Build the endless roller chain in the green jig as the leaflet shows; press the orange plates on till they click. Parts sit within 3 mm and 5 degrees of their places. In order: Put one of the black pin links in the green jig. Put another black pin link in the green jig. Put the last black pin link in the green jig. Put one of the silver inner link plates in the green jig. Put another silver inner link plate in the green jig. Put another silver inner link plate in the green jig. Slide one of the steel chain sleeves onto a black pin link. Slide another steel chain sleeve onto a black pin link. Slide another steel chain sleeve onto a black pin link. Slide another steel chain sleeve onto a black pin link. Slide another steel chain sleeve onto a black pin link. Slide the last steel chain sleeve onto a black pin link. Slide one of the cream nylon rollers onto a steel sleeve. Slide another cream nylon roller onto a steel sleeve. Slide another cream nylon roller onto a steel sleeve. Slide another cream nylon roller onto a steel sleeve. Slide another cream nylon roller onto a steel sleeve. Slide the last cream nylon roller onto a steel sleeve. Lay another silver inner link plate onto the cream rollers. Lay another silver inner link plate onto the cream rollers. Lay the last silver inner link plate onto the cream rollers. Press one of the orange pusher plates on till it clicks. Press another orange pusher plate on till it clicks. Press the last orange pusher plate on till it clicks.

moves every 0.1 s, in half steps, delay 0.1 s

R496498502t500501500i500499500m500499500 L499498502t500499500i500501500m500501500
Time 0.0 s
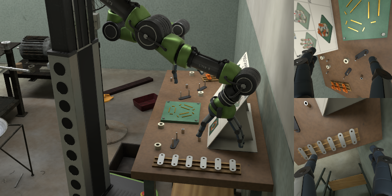C526 R558672512500600500591500458126t500425646i512574647m488574647e503585543 L546671649544588480420548537126t500575645i512426647m488426647e457623690

R503498499498500496500t500509500i500491500m500491500 L504498498499504497500t500491500i500509500m500509500
R511496493495498490500t500512500i500488500m500488500 L514496497499510494500t500488500i500512500m500512500
R527488486487494475500t500511500i500489500m500489500 L531492491499524490500t500489500i500511500m500511500
R542476482480490461500t500510499i500490499m500490499 L552486485500540486500t500489500i500511500m500511500
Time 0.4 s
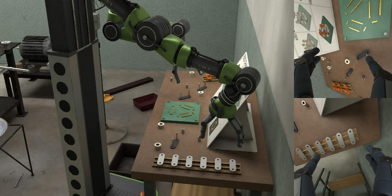C526 R560672511503600498591496459111t500435646i512563647m488563647e502586543 L547671649545587478422550539112t500565646i512436647m488436647e457623690

R549454486475482449500t500511500i500489500m500489500 L566480482502554482500t500489500i500511500m500511500
R544428497476474445500t500511500i500489500m500489500 L572478486504562479500t500489500i500511500m500511500
R536408511476468445500t500512500i500488500m500488500 L574476492508566479500t500489500i500511500m500511500
R521390527475460446500t500511500i500489500m500489500 L573476501514572481500t500489500i500511500m500511500
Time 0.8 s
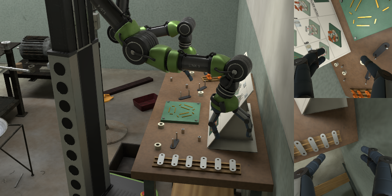C526 R570661509536592487589462475082t500450646i512549647m488549647e488604552 L560668646544582463448556564083t500551646i512451647m488451647e465625685

R507380545474452448500t500504500i500497500m500497500 L572474510521576482500t500497500i500503500m500503500
R492378561474444455500t500518498i500486499m500486499 L567476521527578484500t500483498i500513499m500513499
R480384573474438462500t500504500i500497500m500497500 L564478530530578486500t500499500i500501500m500501500
R468394584473432469500t500518497i500485498m500485498 L558478543537576490500t500484498i500513499m500513499
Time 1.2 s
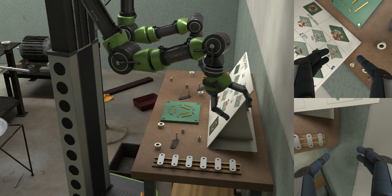C526 R570641518564576489577437508057t500464645i512538647m488538647e474615560 L572664648533584457488549586060t500538645i512461647m488461647e475626681

R458408589471428475500t500495500i500503500m500503500 L555478556541574495500t500503500i500499500m500499500
R449428596468424480500 L549474569545572500500
R442448596466422486500 L545474578549570505500
R434470593465420492500 L541470589551566509500
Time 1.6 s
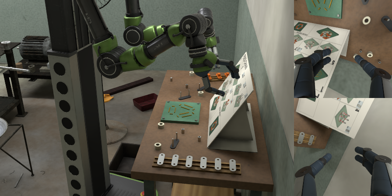C526 R563627534574567507555434550062t500460645i512539646m488539646e462621568 L581660659517593468529526592062t500540645i512461647m488461647e485626678

R429486590465420499500 L537468592551560513500
R425502583463422503500 L528466586545550514500t500501500i500499500m500499500
R424516575462422507500 L523470573539540513500
R422526567461424509500 L514476553528528508500
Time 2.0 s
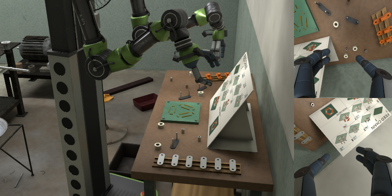C526 R551627549566571525524449582064t500459645i512540646m488540646e450625574 L587655674503600492556505583064t500541645i512460647m488460647e494625677

R421534559461424513500 L508484536517518506500
R420538549460426515500 L501492517510508504500
R421540540459426517500
R423542529458426518500 L497498501
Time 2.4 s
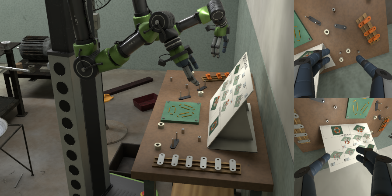C526 R537633558546583532487471595064t500459645i512540646m488540646e438626578 L588653679500600500562500578064t500541645i512460647m488460647e496625677

R425542521458426521500
R428538514457428523500
R430536506457430523500
R434530499457432523500
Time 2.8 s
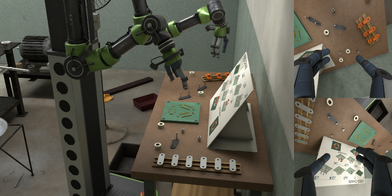C526 R524640561522595524450490586064t500459645i512540646m488540646e429626580 L588653679500600500562500578064t500541645i512460647m488460647e496625677

R440526493459436524500
R451518491463444522500
R463512488470454517500
R473506490478466512500
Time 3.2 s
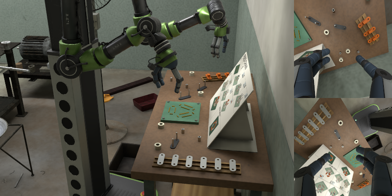C526 R515644559504600506424499565064t500459645i512540646m488540646e423625581 L588653679500600500562500578064t500541645i512460647m488460647e496625677

R483504494487478509500
R490502496
hold
hold
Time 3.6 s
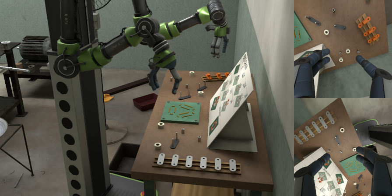C526 R513645558500600500418499557064t500459645i512540646m488540646e421625581 L588653679500600500562500578064t500541645i512460647m488460647e496625677

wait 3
R497498501 L497498501
L496498500
R496498500
hold
L497498501
hold
hold
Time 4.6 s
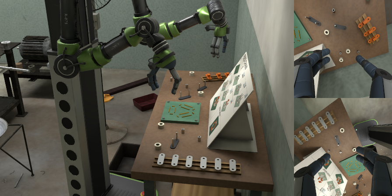C526 R513645558500600501418499557064t500459645i512540646m488540646e421625581 L588653679500600500562500578064t500541645i512460647m488460647e496625677

B496497504
B485490512
B474482521
B469478525
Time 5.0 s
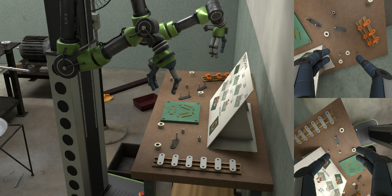C526 R512645559499600501417499555064t500459645i512540646m488540646e419625581 L584654682499600500560501580064t500541645i512460647m488460647e493625677

B474482521
R492498497 B486490511
hold
R524504503499500502500
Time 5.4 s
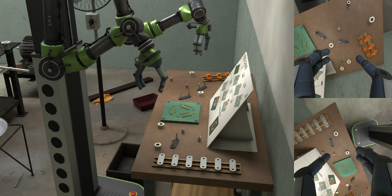C526 R500644560501600501414500551064t500459645i512540646m488540646e410625577 L566651686501600500557499582064t500541645i512460647m488460647e478625678

hold
hold
hold
hold
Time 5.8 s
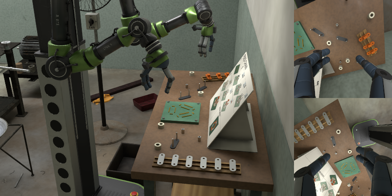C526 R506645561499600500414499551064t500459645i512540646m488540646e411625577 L572654687499600500557500582064t500541645i512460647m488460647e479625678

hold
hold
hold
hold
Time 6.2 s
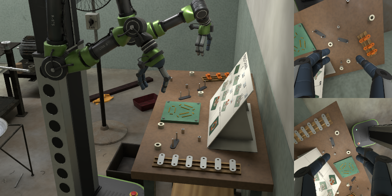C526 R503645561500600500414500551064t500459645i512540646m488540646e411625577 L570653686500600500557500582064t500541645i512460647m488460647e479625678

R500500500
hold
R493500500 L493500500
R494510501e503512499 L494510499e500512500
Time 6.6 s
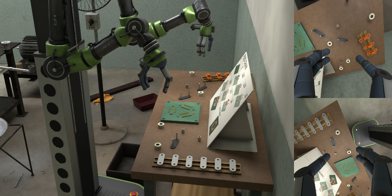C526 R504645561500600500414500551064t500459645i512540646m488540646e411625577 L571653686500600500557500582064t500541645i512460647m488460647e479625678

R497526501e503528499 L498524499e503526499
R500544500e503544499 L500542500e503542499
R500556500e500550500 L502554501e500550500
R500564500e496552500 L499564502e496554500
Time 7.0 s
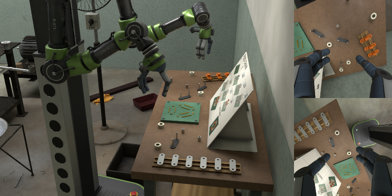C526 R504650561500600500414500551064t500459645i512540646m488540646e411629577 L570658686500600500557500582064t500541645i512460647m488460647e479628678

R497560501e496552500 L497560501e497554501
R496554500e500552500 L496554500e498552499
R496550500e500552500 L496550500e500552500
R497552501e500552500 L497550501e500552500
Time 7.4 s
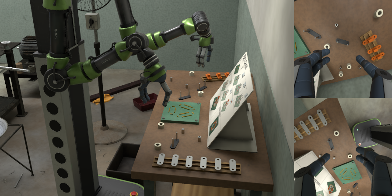C526 R504661561500600500414500551064t500459645i512540646m488540646e410640577 L570670686500600500557500582064t500541645i512460647m488460647e478640678

R500552500e502552501 L498550499e500552500
R500550500e503552499 L498550499e500552500
R498548499e503552499 L498548499e503552499
R497548501e502552501 L497548501e502552501
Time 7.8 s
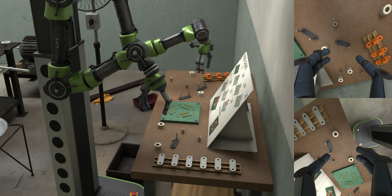C526 R504670561500600500414500551064t500459645i512540646m488540646e410649577 L570679686500600500557500582064t500541645i512460647m488460647e478649678

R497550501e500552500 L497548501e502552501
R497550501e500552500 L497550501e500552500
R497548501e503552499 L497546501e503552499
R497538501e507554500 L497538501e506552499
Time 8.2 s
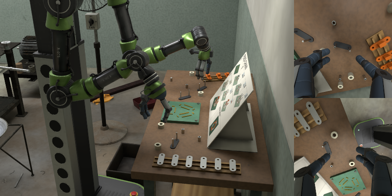C526 R504679561500600500414500551064t500459645i512540646m488540646e410658577 L570687686500600500557500582064t500541645i512460647m488460647e478658678

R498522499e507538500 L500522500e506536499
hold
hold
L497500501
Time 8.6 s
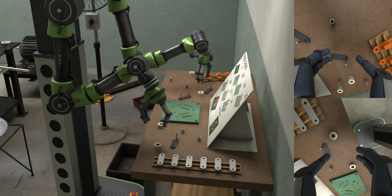C526 R504682561500600500414500551064t500459645i512540646m488540646e411663577 L571690686500600500557500582064t500541645i512460647m488460647e479662678

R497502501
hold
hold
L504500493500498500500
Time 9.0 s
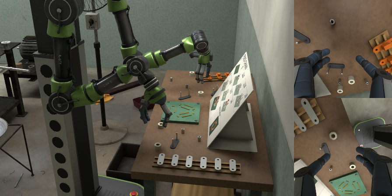C526 R504682561500600500414500551064t500459645i512540646m488540646e411663577 L570690686500600500557500582064t500541645i512460647m488460647e479662678

L510500485500494500500
L524500470500488500500
L534500457500480500500
L540500452500478500500
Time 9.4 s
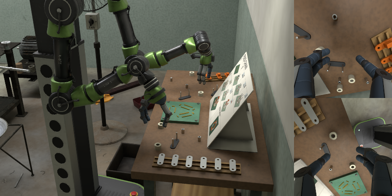C526 R504682561500600500414500551064t500459645i512540646m488540646e411663577 L573690683500600500553500585064t500541645i512460647m488460647e481662677

L538500455500480500500
L528500466501484498500
L518500478
L507498488
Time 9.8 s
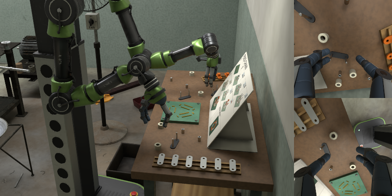C526 R504682561500600500414500551064t500459645i512540646m488540646e411663577 L580691676500600501542500591064t500541645i512460647m488460647e491659674

L502498497498498499500
hold
hold
L504502493
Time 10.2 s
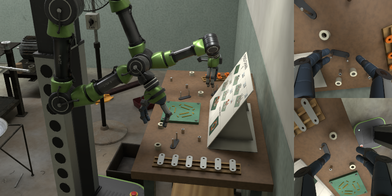C526 R504682561500600500414500551064t500459645i512540646m488540646e411663577 L580691675500600500541500591064t500541645i512460647m488460647e491659674

L511504486500498500500
L522510476
L527518472500496500500
L522528476
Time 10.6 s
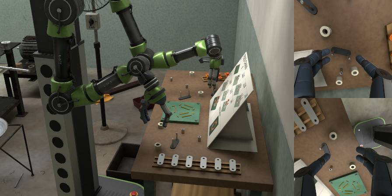C526 R504682561500600500414500551064t500459645i512540646m488540646e411663577 L583692673500600500541500591064t500541645i512460647m488460647e493658673

L513534487
L502532497
L498524499t500496500i500504500m500504500
Lt500489500i500511500m500511500
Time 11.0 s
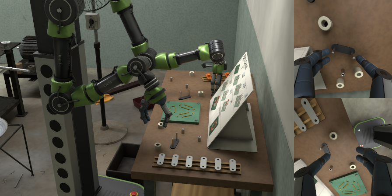C526 R504682561500600500414500551064t500459645i512540646m488540646e411663577 L585698670500600500540500592063t500541645i512460647m488460647e495658672

L497504501500498500500t500496500i500503500m500503500
Lt500498500i500502500m500502500
Lt500499500i500501500m500501500
L497500501500498500500t500495500i500504500m500504500
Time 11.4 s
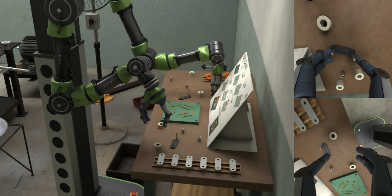C526 R504682561500600500414500551064t500459645i512540646m488540646e411663577 L585699670500600500539500592053t500535645i512465647m488466647e495658672

Lt500492499i500506499m500506499
Li500506499
L498498499t500494499i500508499m500505499
Lt500494499
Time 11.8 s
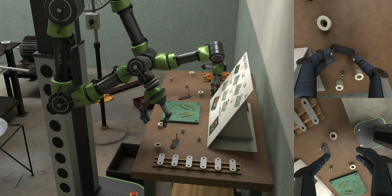C526 R504682561500600500414500551064t500459645i512540646m488540646e411663577 L585699670500600500538500592046t500532645i512465647m488472646e495657672

Li500509499
hold
L499496502
L497488501
L497474501
L494450494500504500500
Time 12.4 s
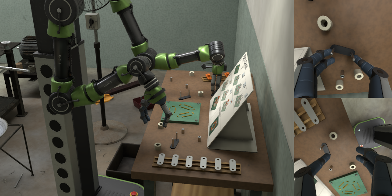C526 R504682561500600500414500551064t500459645i512540646m488540646e411663577 L585697670500600500538500592046t500532645i512465647m488473646e495657672

L488432485500510500500
L477430469500514500500
L463442451500518500500
L446464428500522500500
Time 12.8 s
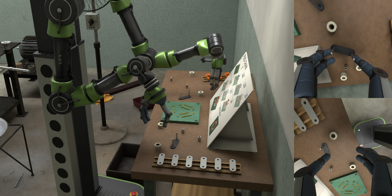C526 R504682561500600500414500551064t500459645i512540646m488540646e411663577 L582686666500600500544500590046t500532645i512465647m488473646e495658671

L433482411500526500500
L425494398500530500500
L422498394500532500500
L422498392499532502500
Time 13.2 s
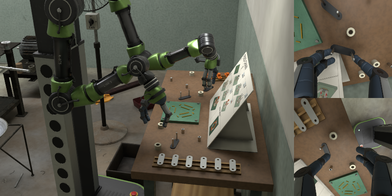C526 R504682561500600500414500551064t500459645i512540646m488540646e411663577 L570684649500600500559499581046t500532645i512465647m488473646e486660668

L422498392499532502500
L422498392499532502500
L421500393499534502500
L421498393497532501500
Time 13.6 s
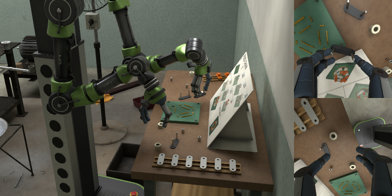C526 R504682561500600500414500551064t500459645i512540646m488540646e411663577 L557684631500600501573500568046t500532645i512465647m488473646e480661666

L421500393497532501500
L426504399497528501500
L433512411500524500500
L452528434500520500500
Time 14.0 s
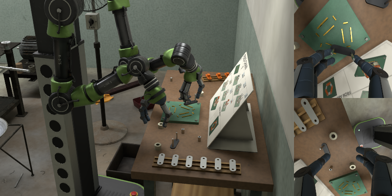C526 R504682561500600500414500551064t500459645i512540646m488540646e411663577 L544685613500600500584500554046t500532645i512465647m488473646e476661664

R499498502 L469542459499514502500
L485542483497508501500
L493532496497504501500
L497518501
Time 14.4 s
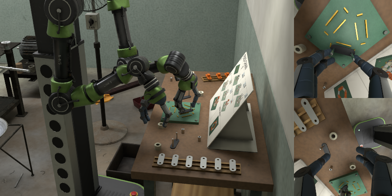C526 R504682561500600500414500551064t500459645i512540646m488540646e411663577 L540692608500600500587500549046t500532645i512465647m488473646e474662664

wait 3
L499498502
hold
hold
L501498503
hold
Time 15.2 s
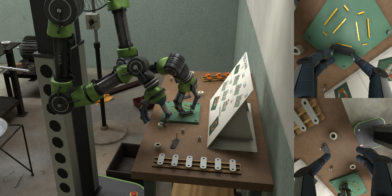C526 R504682561500600500414500551064t500459645i512540646m488540646e411663577 L541693608500600499588500548046t500532645i512465647m488473646e474662665

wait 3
L496500502500498500500
L494502501
L494506501
L497508501501498498500
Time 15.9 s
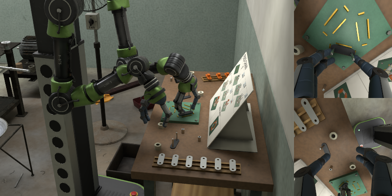C526 R504682561500600500414500551064t500459645i512540646m488540646e411663577 L540693608500600499587500549046t500532645i512465647m488473646e474662665

L499508502
L499508502
L499504502500500500500
hold
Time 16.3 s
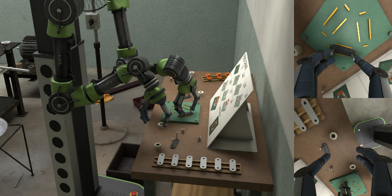C526 R504682561500600500414500551064t500459645i512540646m488540646e411663577 L540695608500600500587500550045t500532645i512465647m488473646e474662665

hold
Lt500496499i500507499
L497498501t500499500i500502500
Lt500501500i500499500m500499500
Lt500502500i500498500m500498500
Lt500503500i500497500m500496500
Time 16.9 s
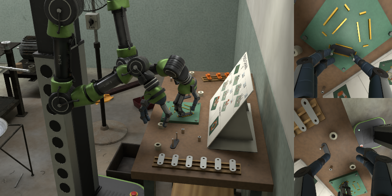C526 R504682561500600500414500551064t500459645i512540646m488540646e411663577 L540695608500600500587500549047t500533645i512464647m488473646e474662665

L499496502t500504500i500496500m500495500
L499486502t500507500i500494500m500489501
L499474502i500497500
R503500511500498500500 L499456506i500499500m500493501
